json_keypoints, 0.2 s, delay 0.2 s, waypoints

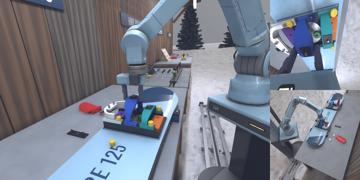R 581 -18 150, 1 0 -100, -78 63 0, 50. Base. Camera 715 425 325, -25 -92 -30, -96 28 -7
{"arm": {"points": [580.2, -18.6, 270.0, 608.2, -40.4, 150.1, 553.6, 3.8, 149.9]}, "base": [0.0, 0.0, 0.000]}

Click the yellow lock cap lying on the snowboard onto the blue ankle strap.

{"arm": {"points": [579.2, -16.0, 297.8, 607.0, -39.4, 178.3, 553.2, 5.0, 177.4]}, "base": [0.0, 0.1, 0.001]}
